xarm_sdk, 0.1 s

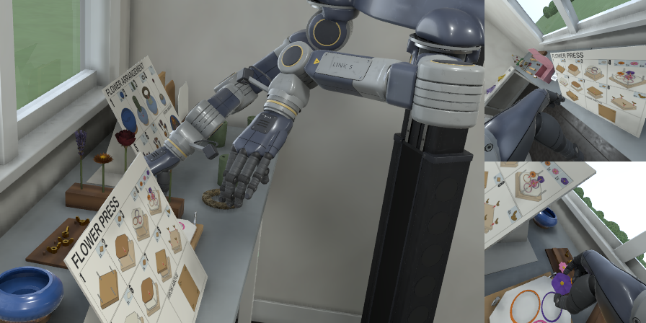R 562 -80 95, 16 0 -99, 98 14 15, 26, tips 15 18 124, 15 75 125, 6 43 71, -10 41 64, -21 40 58. L 450 211 266, 1 -1 -100, -84 -54 0, 96, tips 15 12 123, 21 -106 124, 4 -106 125, -13 -107 122, -28 -104 102. Base. Camera 879 1170 730, -37 -85 -37, -93 36 9
right.set_servo_cartesian([561.7, -79.9, 95.5, 171.1, 1.0, 98.0])
right.set_gripper_position(232)
right.move_thumb(15.1, 18.2, 124.2)
right.move_index(15.3, 75.4, 125.2)
right.move_middle(6.1, 43.4, 71.4)
right.move_ring(-10.0, 40.6, 63.9)
right.move_little(-21.4, 39.8, 57.7)
left.set_servo_cartesian([450.2, 211.0, 266.0, -179.9, -0.8, -57.3])
left.set_gripper_position(850)
left.move_thumb(15.0, 12.0, 123.1)
left.move_index(21.1, -105.6, 124.2)
left.move_middle(4.0, -106.2, 125.3)
left.move_ring(-12.6, -106.9, 121.5)
left.move_little(-28.2, -104.4, 102.2)
base.move(0.0, 0.0, 0.0)

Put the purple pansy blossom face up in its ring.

right.set_servo_cartesian([545.8, -98.2, 80.1, 176.8, 4.3, 93.0])
right.set_gripper_position(208)
right.move_thumb(15.6, 20.1, 124.0)
right.move_index(15.7, 74.3, 124.9)
right.move_middle(6.1, 43.4, 71.3)
right.move_ring(-10.1, 40.6, 64.1)
right.move_little(-21.1, 39.3, 58.1)
left.set_servo_cartesian([450.5, 211.3, 265.8, -179.8, -0.8, -57.3])
base.move(-0.3, -0.1, 0.0)
